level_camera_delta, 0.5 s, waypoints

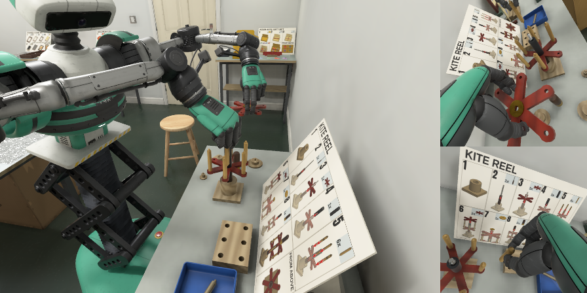R 7 297 505, 7 96 26, 87 6 -48, 1, tips 15 34 124, 16 58 125, 7 44 68, -9 41 60, -21 40 54. L 85 316 782, -1 100 0, -10 0 100, 55, tips 15 -11 125, 23 -81 126, 7 -82 126, -10 -43 56, -22 -41 51. Base. Camera 549, -2 52 86, 100 3 0

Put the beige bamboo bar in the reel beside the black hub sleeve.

R479461576502457500499t500504499i501495498m500500500r500500500l500500500 L500500500500500500485t501484498i501508500m499509498r500500500l501501501 B500500500
